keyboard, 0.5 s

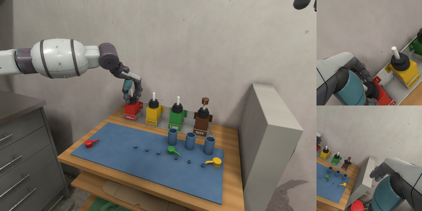R 174 -37 208, 0 100 0, 46 0 89, 119, tips 21 -14 152, 30 130 154, 6 130 155. L -124 354 795, -2 100 0, -56 -1 -83, 41, tips 22 -25 153, 30 -86 154, 6 -86 154. Camera 472, 1 44 90, 100 -2 0

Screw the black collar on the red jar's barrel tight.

L> s1 e38 x15 thumb -1 0 0
